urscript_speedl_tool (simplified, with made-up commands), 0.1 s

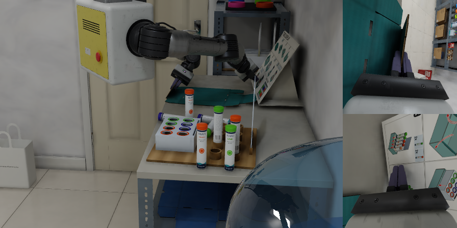R 397 608 2215, 60 63 49, 72 -70 2, 0. L 9 637 2152, -54 65 -54, -83 -51 21, 3. Base. Camera 1528, 0 34 94, 100 0 0

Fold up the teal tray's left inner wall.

right: speedl(in_tool([0.000, 0.000, 0.000, 0.00, 0.00, 0.00]), a=5)
right: rq_move(241)
left: speedl(in_tool([0.000, 0.000, 0.000, 0.00, 0.00, 0.00]), a=5)
left: rq_move(255)
set_base([0.000, 0.000, 0.00])
